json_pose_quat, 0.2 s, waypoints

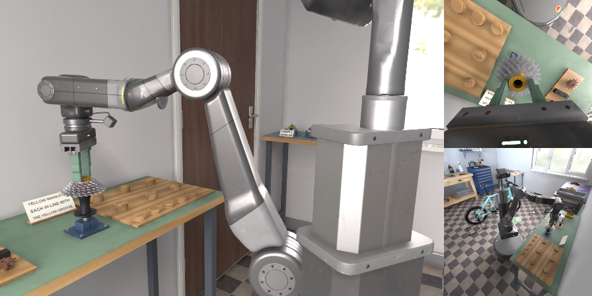R 430 388 149, 0 0 -100, -93 37 0, 44. Base. Camera -481 353 381, 91 -37 -19, -37 -93 0
{"arm": {"position": [0.430, 0.388, 0.149], "rotation": [0.001, 0.562, -0.827, -0.001], "gripper": 0.044}, "base": [0.000, 0.000, 0.000]}

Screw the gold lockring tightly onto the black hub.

{"arm": {"rotation": [0.000, 0.560, -0.829, -0.001], "gripper": 0.052}}
